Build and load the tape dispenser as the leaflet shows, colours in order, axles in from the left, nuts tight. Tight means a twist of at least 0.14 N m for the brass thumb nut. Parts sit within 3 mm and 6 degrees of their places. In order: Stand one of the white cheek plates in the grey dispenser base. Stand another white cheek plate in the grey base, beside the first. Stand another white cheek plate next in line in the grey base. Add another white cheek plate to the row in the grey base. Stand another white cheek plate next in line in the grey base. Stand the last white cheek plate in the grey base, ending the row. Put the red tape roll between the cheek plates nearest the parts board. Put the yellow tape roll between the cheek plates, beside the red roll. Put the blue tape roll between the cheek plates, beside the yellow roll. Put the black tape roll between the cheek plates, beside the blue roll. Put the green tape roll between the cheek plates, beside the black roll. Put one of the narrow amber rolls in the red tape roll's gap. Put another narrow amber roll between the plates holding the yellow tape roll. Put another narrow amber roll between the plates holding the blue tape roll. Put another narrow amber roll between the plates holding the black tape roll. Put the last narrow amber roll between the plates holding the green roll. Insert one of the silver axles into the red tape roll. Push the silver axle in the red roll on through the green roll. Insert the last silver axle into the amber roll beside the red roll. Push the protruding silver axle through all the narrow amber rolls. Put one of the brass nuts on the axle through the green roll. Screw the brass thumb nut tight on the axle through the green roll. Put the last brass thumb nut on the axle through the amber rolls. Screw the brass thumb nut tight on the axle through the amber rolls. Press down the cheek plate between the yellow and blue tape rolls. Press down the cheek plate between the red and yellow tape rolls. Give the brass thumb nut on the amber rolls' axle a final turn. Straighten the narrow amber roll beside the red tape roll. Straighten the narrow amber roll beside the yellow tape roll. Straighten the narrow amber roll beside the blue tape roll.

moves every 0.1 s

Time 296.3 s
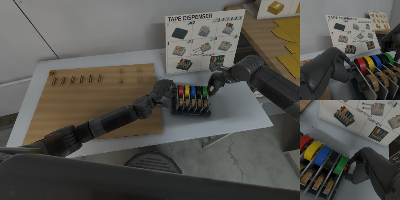C560 R576639342485596477508524597016t514525624i515567625m506545562r490543556l478541551e623582262 L531639344569569522493536407013t516472625i515433625m507455563r490457556l478458551e423618279 E507558

R499499492533500498500i500502500m500499505r500500503l501498503 L500498504463501503500t500502500m500500501r500500501
R498500492533500498500m500499506r500500504l500498505 L499498505463501504500t499501500m500501505r500502503l500502504
R498500493531500498500m500500506r500499504l500499504 L499499505465500503500t499501500m499500506r500502506l500501503
R498501494529500498500t501499500m500500504r500496504l500500502 L500499504467500503500m499500506r500501504l501502506
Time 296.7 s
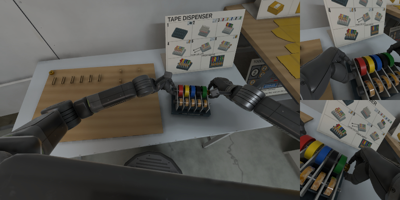C560 R575639341488597522508478597017t514525624i515569625m507544568r490543560l478540555e628585245 L531640345566574484493486401015t515474625i515432625m507456567r490459559l478460554e424606297 E507558

R498501494528500498500m500501504r500497504l500500502 L500499504468500502500i500501500r500500502l501501504
R499502495528500498500m500500502r500498504 L500500504469501502500i500501500m500500502r500500502l501501504
R498503496528500498500m500500502r500501503 L500501503470501502500m500500502
R499504496523501498500m500500502r500500502l501500502e466545459 L500500503474500502500m500500502r500500502
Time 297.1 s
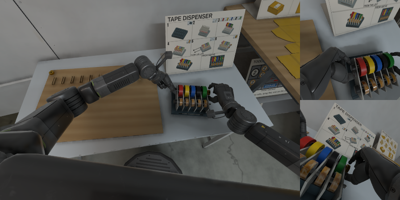C560 R575638340490581559506442581018t515524624i515570625m507544572r490540564l478540557e622597229 L531640346563562453493444418015t515474625i515432626m506456571r490459563l479461559e431599305 E507558

R501504496518501499500e463541464 L500500502480500501500m500500502r500500502l500500501
R502503497512501499500m500500502r500500501 L499500501488500501500m500500502r500500502
Rl500500501 L499499500495500500500m500500502r500500502
hold
